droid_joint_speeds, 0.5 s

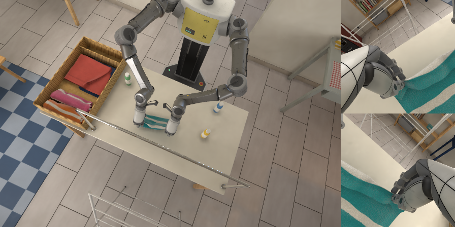R joints 89 36 -111 82 65 -40 76, 775 -97 920, -12 -2 -99, 98 13 -12, 0, tips 18 47 132, 25 62 135, 6 64 136, -11 56 132. L joints 85 37 -99 87 60 -57 87, 752 90 932, -15 -1 -99, -98 -10 15, 0, tips 18 -47 132, 26 -62 136, 6 -60 134, -11 -56 131. Torso joints 774. Base. Camera 1134 121 2218, -35 -5 -93, -39 92 10

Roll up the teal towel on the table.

[-0.08, -0.18, -0.03, -0.34, 0.17, 0.10, -0.18, 1.00, 0.000, 0.000, 0.000, 0.000, 0.000, 0.000, 0.000, 0.000, 0.000, 0.000, 0.000, 0.000, -0.10, -0.16, 0.00, -0.34, 0.06, 0.11, -0.16, 1.00, 0.000, 0.000, 0.000, 0.000, 0.000, 0.000, 0.000, 0.000, 0.000, 0.000, 0.000, 0.000, 0.001, 0.000, 0.000, 0.000]
